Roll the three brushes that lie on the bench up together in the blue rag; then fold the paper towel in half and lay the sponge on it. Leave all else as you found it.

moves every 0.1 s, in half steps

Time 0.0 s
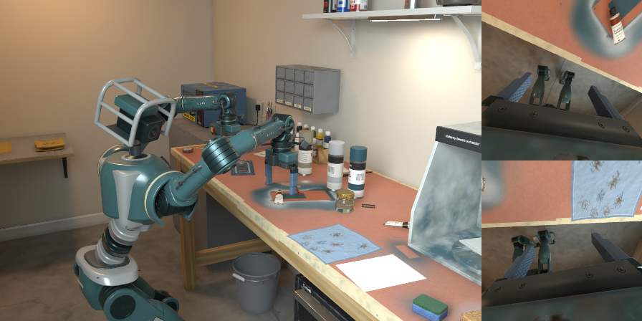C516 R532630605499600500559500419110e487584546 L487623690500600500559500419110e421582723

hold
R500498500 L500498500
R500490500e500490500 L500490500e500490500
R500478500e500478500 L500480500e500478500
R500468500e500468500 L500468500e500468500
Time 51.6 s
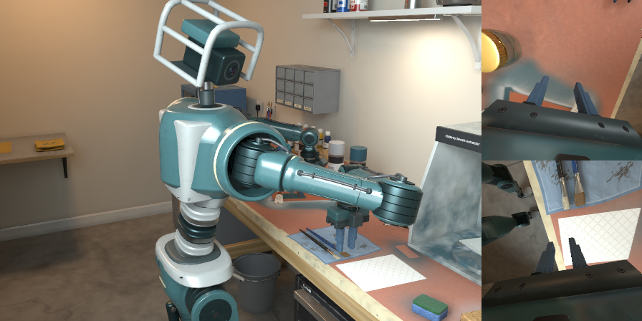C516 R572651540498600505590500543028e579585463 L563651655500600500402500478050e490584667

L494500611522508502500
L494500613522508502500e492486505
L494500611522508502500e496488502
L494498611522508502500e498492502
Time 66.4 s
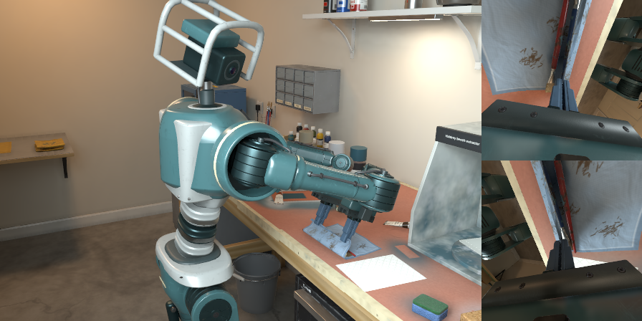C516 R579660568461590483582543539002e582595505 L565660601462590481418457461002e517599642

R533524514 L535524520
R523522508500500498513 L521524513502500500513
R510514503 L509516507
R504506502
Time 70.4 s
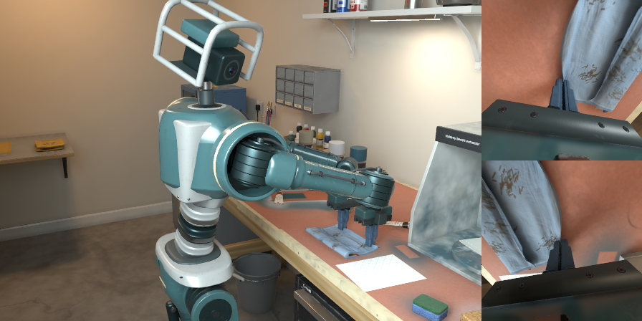C516 R601669579497600499590503543002e581595510 L587668611497600498410497457002e520598638

hold
hold
hold
R494492496502500494500 L494492500504500494500
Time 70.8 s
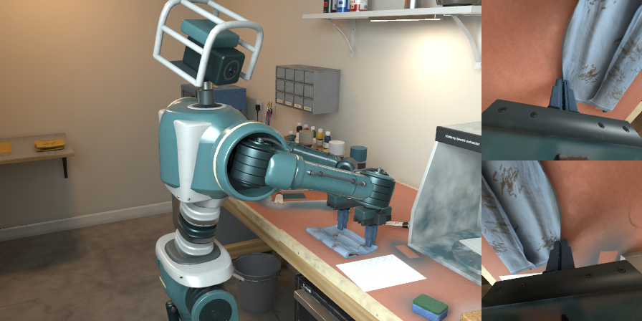C516 R601669579498600500590502543002e581595509 L586668611498600499410497457002e519598638

R487476493507500485500 L490474499509500485500
R481454489512500473500 L482452495514500473500
R473444484516500465500 L473442490518500465500
R460446479517500459500 L459446483519500459500
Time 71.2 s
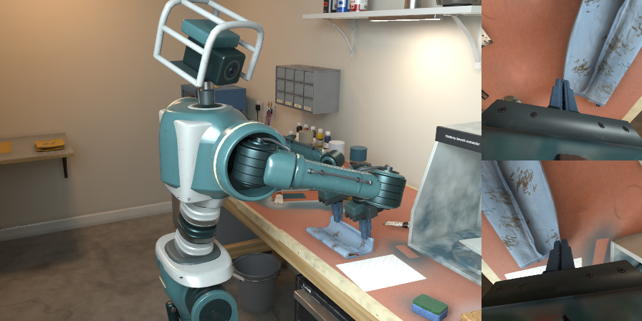C516 R596659576518598509589480542002e584591499 L582658609519598509412521458002e513595647

R448456474519500457500 L448456478521500456500
R440472470521500454500 L438474472521500456500
R436488468521500454500 L434488470521500458500
R434506468519500459500 L434504468519498461500
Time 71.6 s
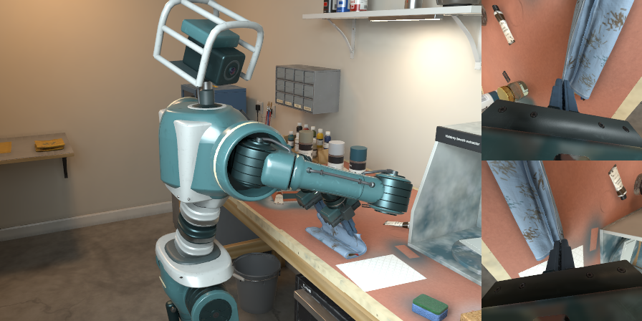C516 R583654570548585523577447537002e584591489 L569653603548585523423553464002e506595655

R438516470518502465500 L438516470518498465500e493532492
R442526472514502469500e487546511 L442528472516500469500
R446532476512500473500e485546517 L446532476512500475500
R455538481509500483500 L456536479507500485500
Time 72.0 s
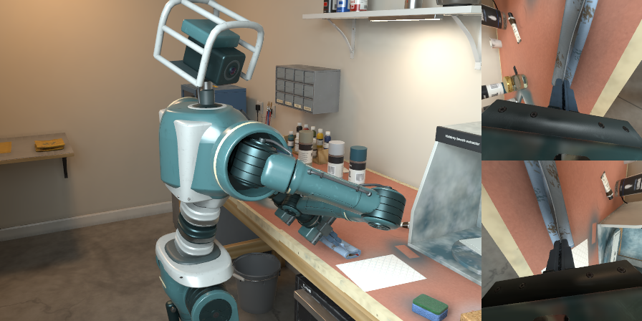C516 R571660564564571531564429530002e581600490 L557659597564571530436571469002e504603652

R465540484504500494500 L467538484
R477534488500500498500 L477534488
R481528491498500500516 L483528491500500500516
R490516497500500500500 L490516497
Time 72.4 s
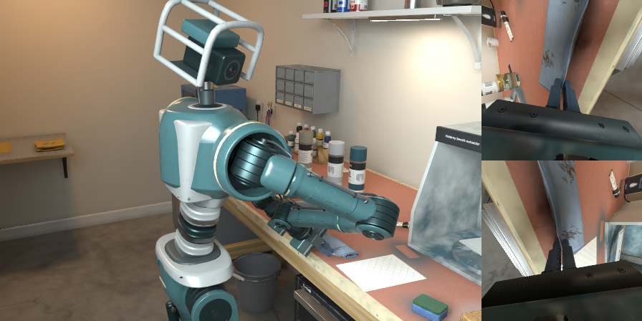C516 R566666562565569531563428529008e579606491 L553665595565570531437572470011e503609650

hold
hold
R492510497 L494504496
R483498493495498508500 L485494493497500508500
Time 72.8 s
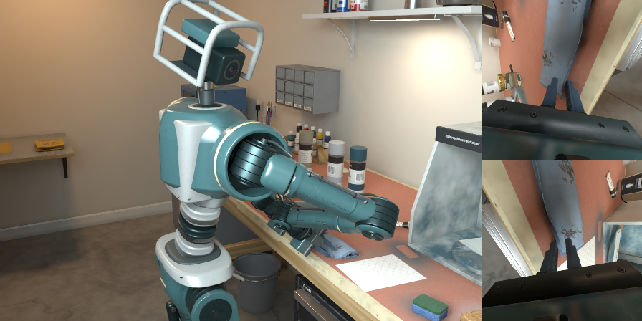C516 R567665562566568532562427528016e579607491 L553665595565569531438572470017e503609650

R475484490493498515540 L479480489493500515540
R478472496490500525540 L485466489487500521540
R492466505488500535540 L499464490482502529540
R507476518487498543540e517452485 L518478493478504536540
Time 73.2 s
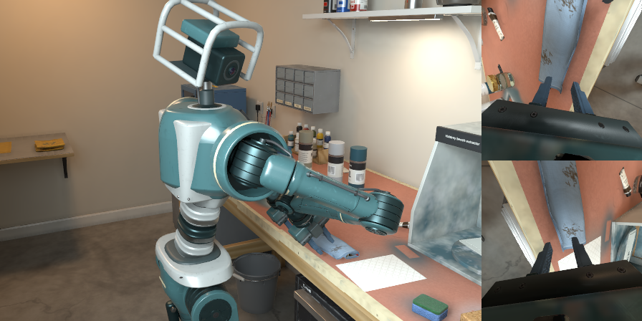C516 R563660562551582526574443534043e580603490 L550659593552582523426557464043e503606652

R518488527487496545538e517452487 L532490498475504538538
R524494532489496547500 L540496499473502538500
R526496532489496547500 L542494501471502538500
R526494532489496547500 L544494499471504538500
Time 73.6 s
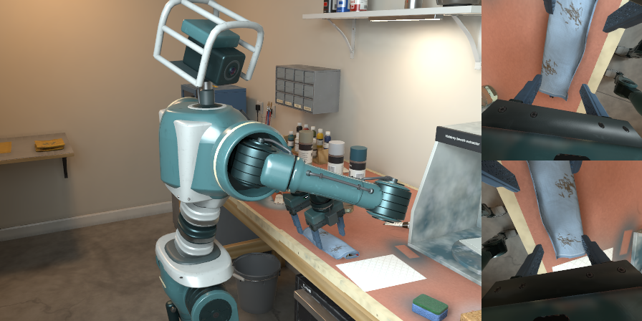C516 R568659568521596520587473540077e583595488 L559657593528596504414527457076e504600654

R524494532489496545500 L542494499471504538500
R520494529491498539500 L534494498476502532500
R513494521492498531500 L526494498482502523500
R507496512495498518500 L514496499489502513500
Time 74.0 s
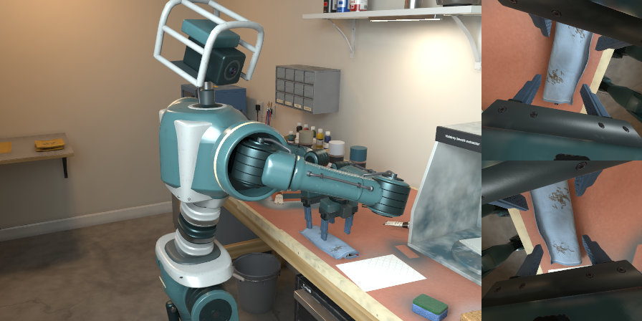C516 R572657574495599513590498543077e584593492 L566656593507599488410501457076e508598652

hold
hold
hold
hold
hold
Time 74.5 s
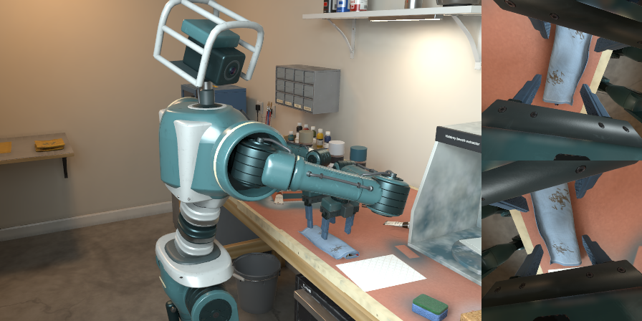C516 R572657574494599513590499543077e584593493 L566656593506599487410500457076e508598651

R502526502497500510500 L504526502495500510500
R506548502491500519500 L506548502491500519500
R506550502493500517500 L506552502493500517500
R504536502496500506479 L504538502498500506479
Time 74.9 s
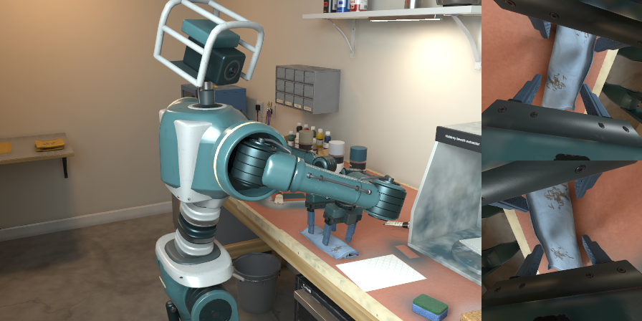C516 R573664574485598509590510543077e583597495 L567663593497599483410490457076e510602648

R500520502500500500500 L500520500e502500498
R500508502500500498469 L500508500500500498466e502496500
R502502500 L504502502
R502502500500500500479 L504502502500500500476
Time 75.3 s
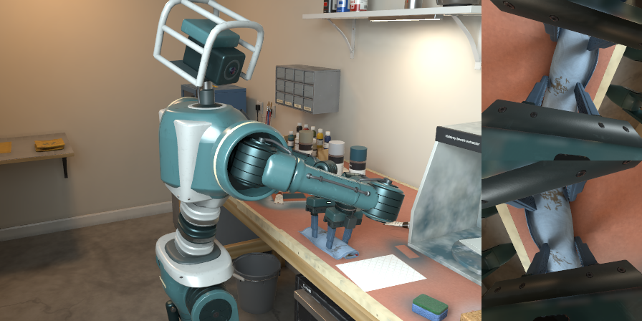C516 R573667575485599509590509543045e582598496 L567666593497599483410490457047e510602648

R504502500
R504500500500500500490 L502500500500500500490
R502500502 L502500502500500500493
R502502502500500500493 L504502502500500500490
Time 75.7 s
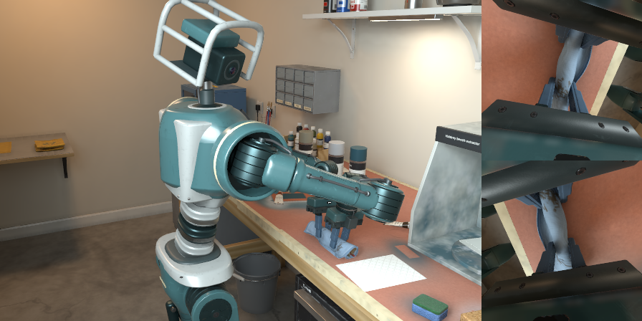C516 R574667575485599509590510543026e582598496 L568666593497599483410490457026e510602647

R502502502 L504502502
R502502502500500500495 L504502502500500500496
R504502502
R504502500500500500494 L502500502500500500495
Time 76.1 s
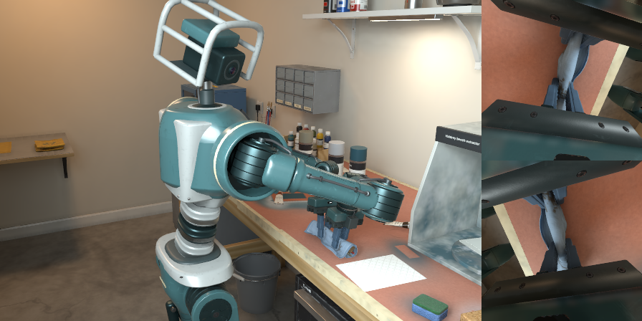C516 R575667575485599509590509543016e582598496 L568666594497599483410490457015e510602647

R502502500 L504500502
R502502500
L502502504
hold
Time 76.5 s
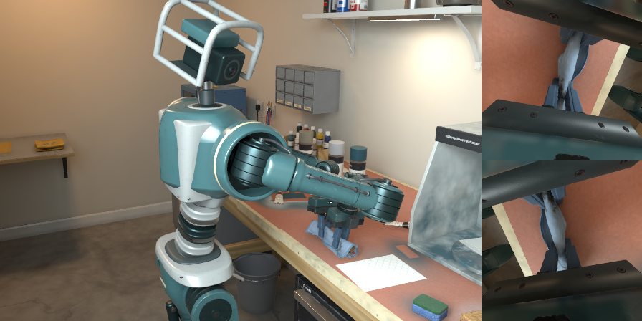C516 R575667575485598509590510542016e582598496 L569666594497598483410490457014e510602647

R500502500
hold
hold
R504486504505500488500 L504486506505498490500
R509470507512500475500 L509468509512498475500
